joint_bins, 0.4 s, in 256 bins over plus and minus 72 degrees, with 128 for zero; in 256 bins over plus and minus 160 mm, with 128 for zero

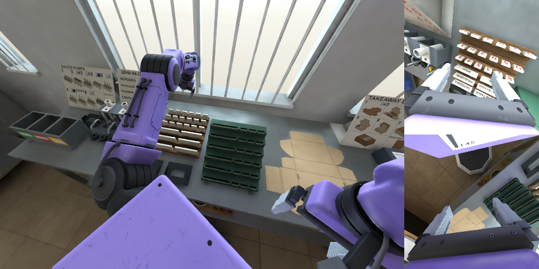R joints 128 40 96 131 95 114 -124, 258 -75 381, 0 0 -100, 0 100 0, 94. L joints 122 28 -16 50 8 -91 -142, 512 604 211, -28 20 -94, 55 -77 -33, 94. Torso joints 784. Base. Head 43 51. Camera 106 52 694, 46 43 -78, 68 -73 0

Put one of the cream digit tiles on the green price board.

128 128 128 128 128 128 128 255 118 132 138 117 125 127 101 255 128 128 128 128 128 128
